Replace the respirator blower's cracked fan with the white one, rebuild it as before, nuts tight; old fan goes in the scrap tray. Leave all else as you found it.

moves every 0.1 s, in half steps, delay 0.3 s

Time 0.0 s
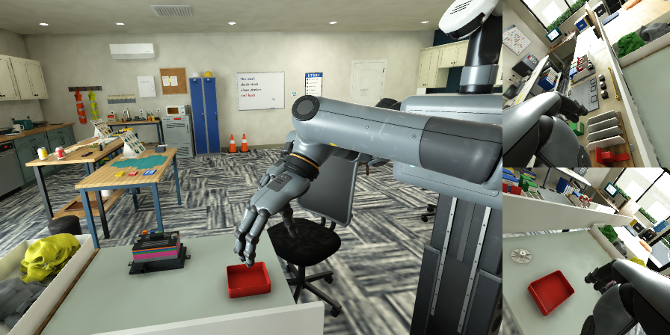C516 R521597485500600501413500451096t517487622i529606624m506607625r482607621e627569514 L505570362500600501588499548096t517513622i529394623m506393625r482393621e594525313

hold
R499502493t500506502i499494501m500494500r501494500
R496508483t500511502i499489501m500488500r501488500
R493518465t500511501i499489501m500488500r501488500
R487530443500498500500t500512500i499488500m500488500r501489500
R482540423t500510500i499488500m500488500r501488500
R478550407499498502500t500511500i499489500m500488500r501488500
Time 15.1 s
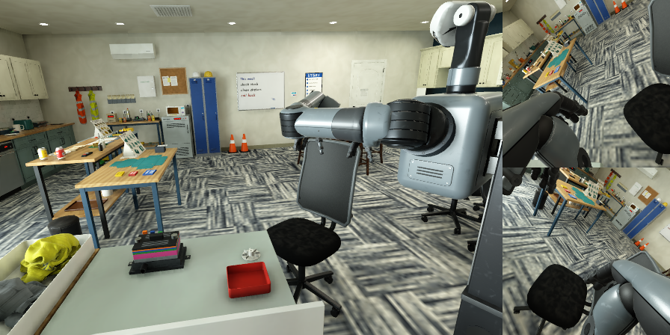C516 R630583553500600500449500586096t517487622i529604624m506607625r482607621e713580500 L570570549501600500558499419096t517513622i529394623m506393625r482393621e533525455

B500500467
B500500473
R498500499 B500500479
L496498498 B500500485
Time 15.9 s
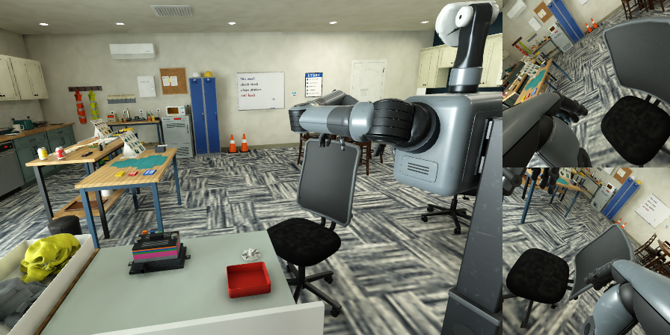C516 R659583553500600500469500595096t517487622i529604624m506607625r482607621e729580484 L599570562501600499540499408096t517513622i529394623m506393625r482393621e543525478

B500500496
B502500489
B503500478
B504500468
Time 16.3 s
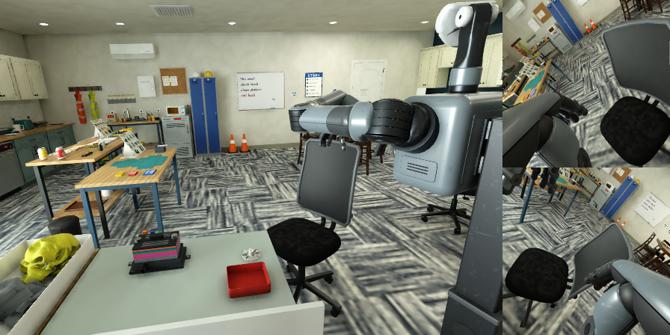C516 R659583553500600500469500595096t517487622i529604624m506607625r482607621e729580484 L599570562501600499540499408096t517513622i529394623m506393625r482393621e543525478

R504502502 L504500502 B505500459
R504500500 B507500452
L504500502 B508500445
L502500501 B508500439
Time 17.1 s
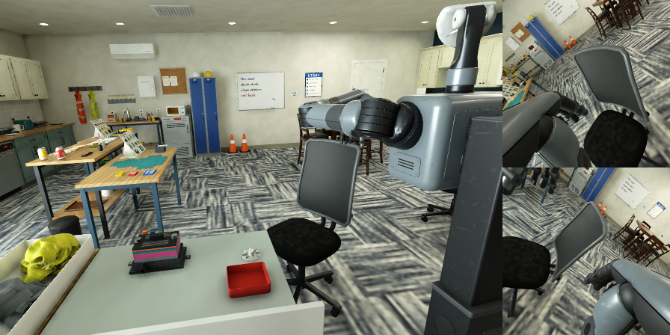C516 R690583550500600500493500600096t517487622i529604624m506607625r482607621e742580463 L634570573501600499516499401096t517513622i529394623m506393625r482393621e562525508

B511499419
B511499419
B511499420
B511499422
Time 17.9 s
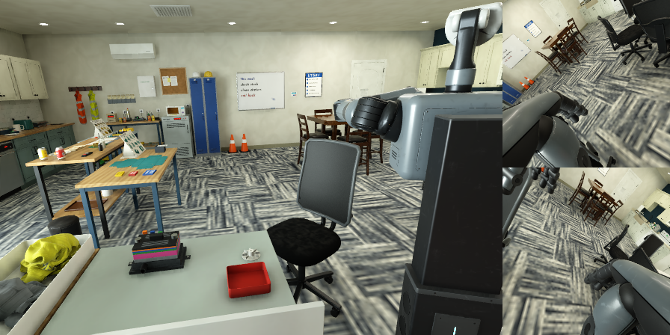C516 R744583523500600500540500592096t517487622i529604624m506607625r482607621e750580421 L705570569500600499469499405096t517513622i529394623m506393625r482393621e611525544

B507499448
B506499456
B505499464
R497500501 L496500500 B504500472
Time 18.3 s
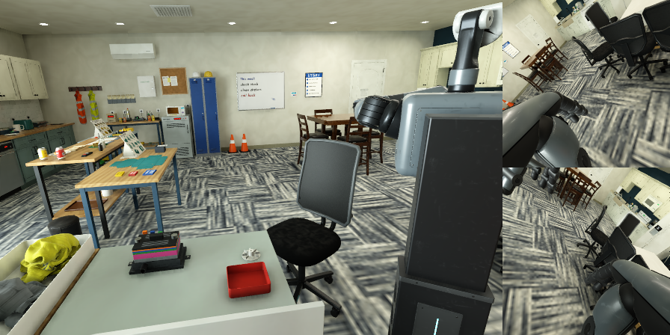C516 R759583506500600500555500583096t517487622i529604624m506607625r482607621e748580408 L730570559500600499453499412096t517513622i529394623m506393625r482393621e629525550

B503500481
R497498503 B501500491
L497498503 B502500498
B507500501
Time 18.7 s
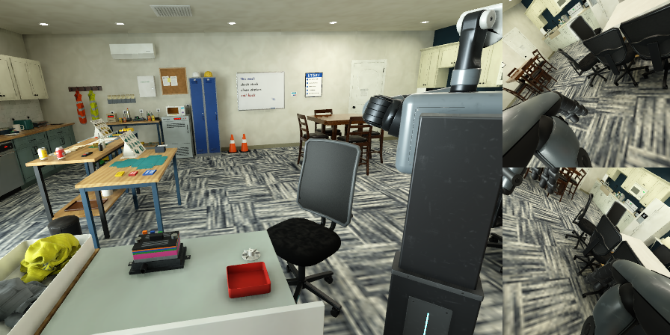C516 R768583494500600500565500576096t517487622i529604624m506607625r482607621e745580397 L745570549500600499442499418096t517513622i529394623m506393625r482393621e645525554

L499500502 B514500501
B521500501
B528500501
B534500501
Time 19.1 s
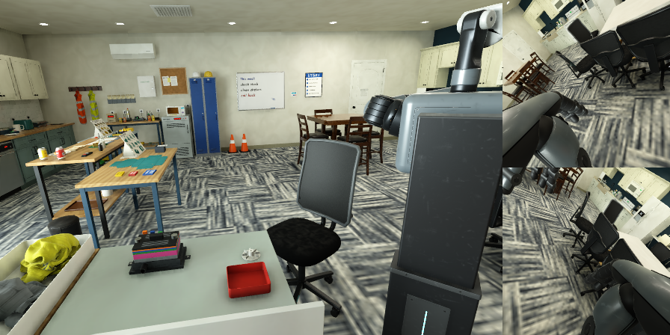C516 R769582494500600500566500575096t517487622i529604624m506607625r482607621e746580398 L746570549500600499441499419096t517513622i529394623m506393625r482393621e646525555

B540500501
B546500502
B551500501
B555500501
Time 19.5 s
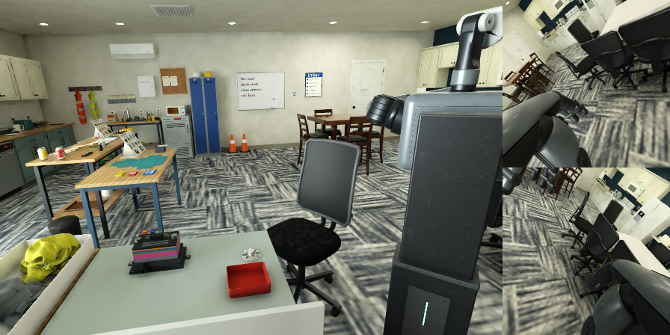C516 R778583505500600500566500575096t517487622i529604624m506607625r482607621e755580411 L755570561500600499441499419096t517513622i529394623m506393625r482393621e655525568

B559500500
B562500500
B565500500
B567500500
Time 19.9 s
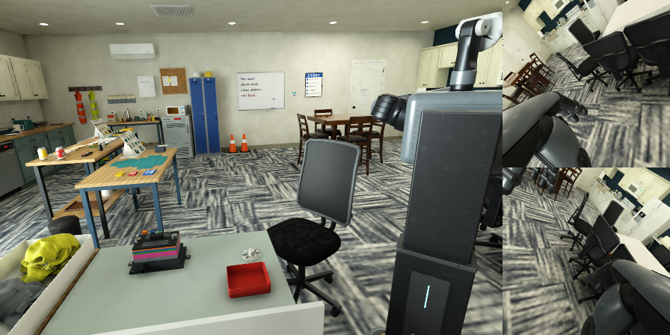C516 R789582521500600500566500575096t517487622i529604624m506607625r482607621e766580425 L766570577500600499441499419096t517513622i529394623m506393625r482393621e665525582

B567500500
B567500500
B567500500
B567500500
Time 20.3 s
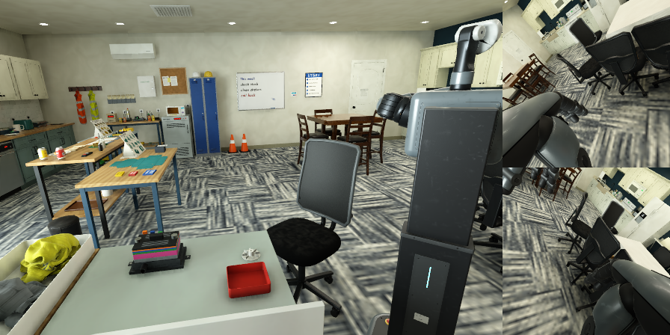C516 R806583544500600500566500575096t517487622i529604624m506607625r482607621e782580449 L783570600500600499441499419096t517513622i529394623m506393625r482393621e682525605

B565500500
B562500500
B558500500
B554500500
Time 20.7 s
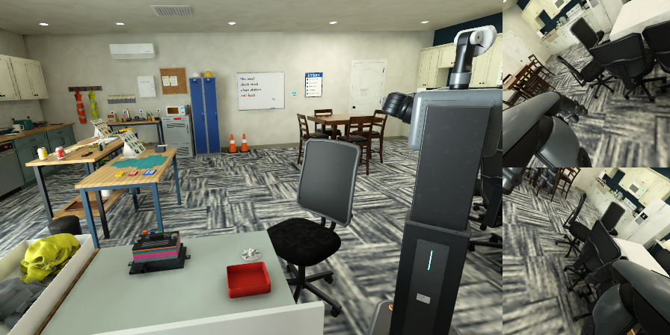C516 R823583569500600500566500575096t517487622i529604624m506607625r482607621e800580473 L801570624500600499441499419096t517513622i529394623m506393625r482393621e700525629

B550500500
B545500500
B539500500
B533500500
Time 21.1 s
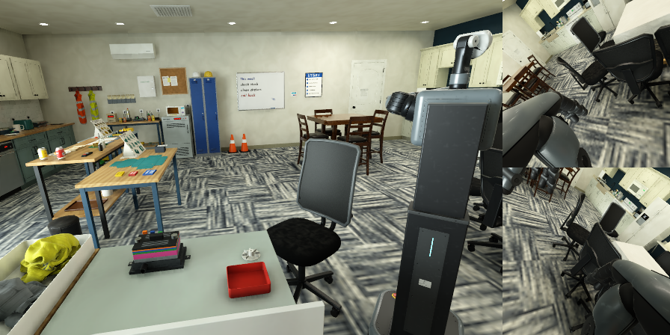C516 R841583592500600500566500575096t517487622i529604624m506607625r482607621e818580498 L818570648500600499441499419096t517513622i529394623m506393625r482393621e718525655

B527500500
B520500500
B513500500
B507500500
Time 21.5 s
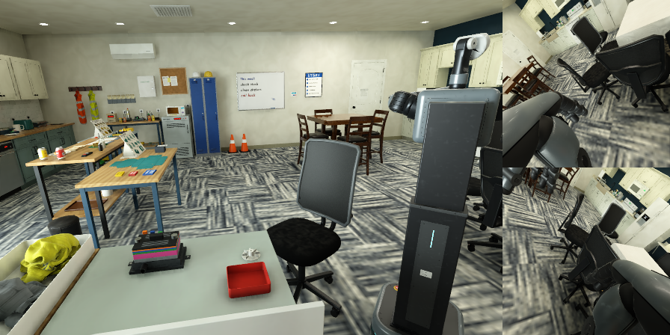C516 R849583605499600500566500575096t517487622i529604624m506607625r482607621e826580508 L827570660500600499441499419096t517513622i529394623m506393625r482393621e725525665

B503500500
B504500503
B509500507
B514500512
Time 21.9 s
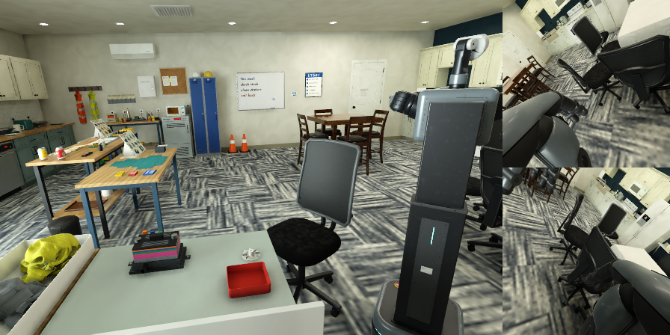C516 R853583610500600500566500576096t517487622i529604624m506607625r482607621e829580514 L830570666500600499442499419096t517513622i529394623m506393625r482393621e729525670

B518500516
B522500519
B527501523
R499500502 L497500501 B531501527
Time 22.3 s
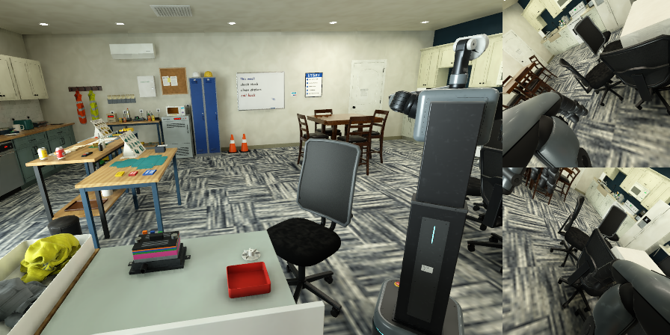C516 R853582614500600500564500577096t517487622i529604624m506607625r482607621e832580518 L830570669500600500443500418096t517513622i529394623m506393625r482393621e729525673

B534501529
B538501530
B542501534
B545502538
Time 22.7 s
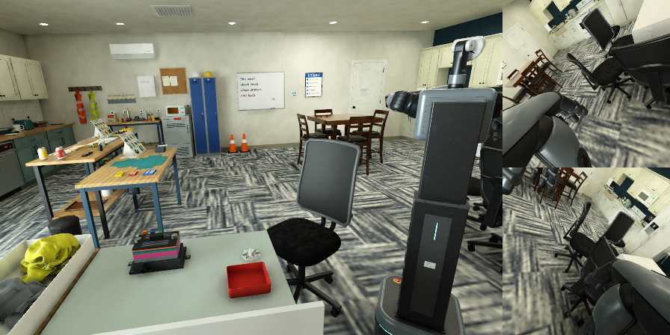C516 R856583635500600500558500582096t517487622i529604624m506607625r482607621e843580541 L828570688500600499450499414096t517513622i529394623m506393625r482393621e726525686

R498500504 B549502541
B552502542
L497500503 B555502543
B557503547
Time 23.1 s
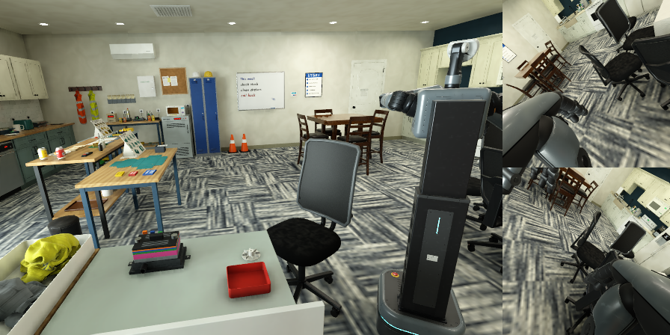C516 R857583665500600500549500587096t517487622i529604624m506607625r482607621e855580571 L823570714500600499459499409096t517513622i529394623m506393625r482393621e722525701

B560503549
B562503550
B564503551
B566504554
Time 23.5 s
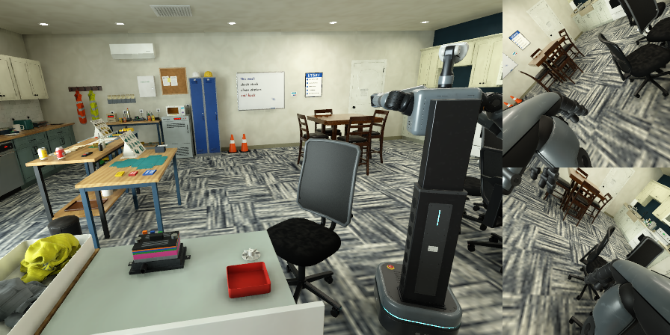C516 R853583703500600500536500593096t517487622i529604624m506607625r482607621e865580610 L812570747500600499473499404096t517513622i529394623m506393625r482393621e714525720

B567504555
B568504554
B569504554
B570504556
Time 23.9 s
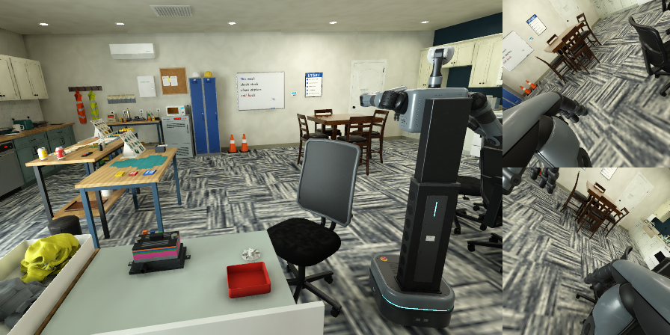C516 R844583740500600500522500598096t517487622i529604624m506607625r482607621e868580645 L797570778500600499487499401096t517513622i529394623m506393625r482393621e705525735

B571504557
B571504556
B570504556
B570504556
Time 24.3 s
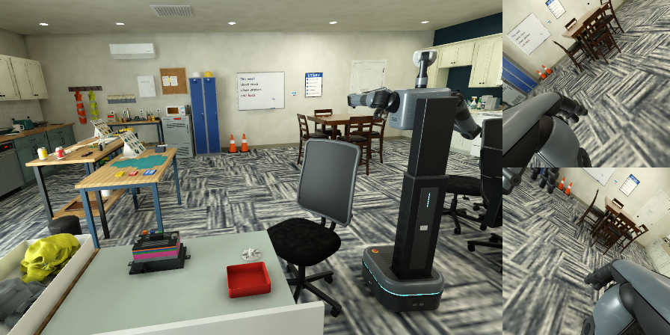C516 R825583784500600500505500600096t517487622i529604624m506607625r482607621e866580694 L773570813500600499504499400096t517513622i529394623m506393625r482393621e690525754

L497498497 B569504556
B568504555
B567504554
B566504552
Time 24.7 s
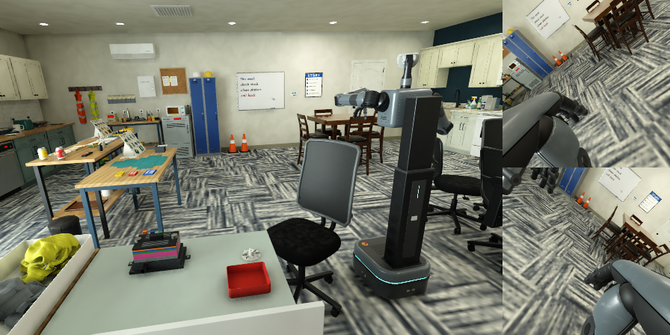C516 R799583824500600500487500599096t517487622i529604624m506607625r482607621e855580743 L742570844500600499522499402096t517513622i529394623m506393625r482393621e671525771

B564504551
B562504549
B560503547
B557503544
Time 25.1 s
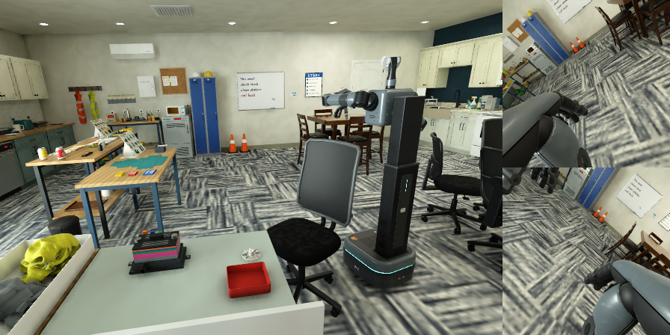C516 R763583861500600500468500595096t517487622i529604624m506607625r482607621e831580797 L703570870501600499540499408096t517513622i529394623m506393625r482393621e645525786

B554503543
B551503541
B548502537
B545502533
